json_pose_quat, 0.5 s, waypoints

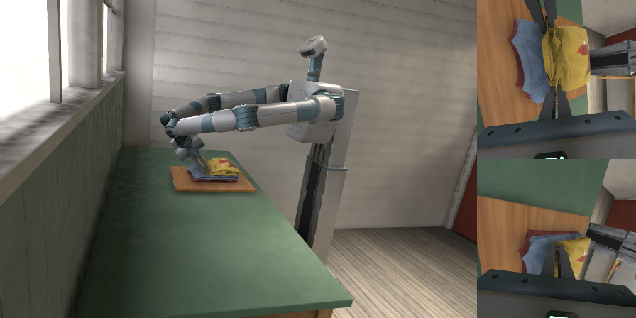R 574 -83 92, -64 8 -76, -77 -2 64, 7. L 572 67 92, -64 -12 -76, -76 -2 64, 6. Base. Camera 912 1520 590, -31 -91 -28, -95 29 12
{"right": {"position": [0.574, -0.083, 0.092], "rotation": [0.212, 0.661, -0.667, -0.272], "gripper": 0.007}, "left": {"position": [0.572, 0.067, 0.092], "rotation": [0.281, 0.685, -0.642, -0.202], "gripper": 0.006}, "base": [0.000, 0.000, 0.000]}

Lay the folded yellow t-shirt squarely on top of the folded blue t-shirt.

{"right": {"position": [0.562, -0.083, 0.109], "rotation": [0.138, 0.687, -0.684, -0.204], "gripper": 0.040}, "left": {"position": [0.559, 0.067, 0.109], "rotation": [0.209, 0.703, -0.667, -0.134], "gripper": 0.040}}
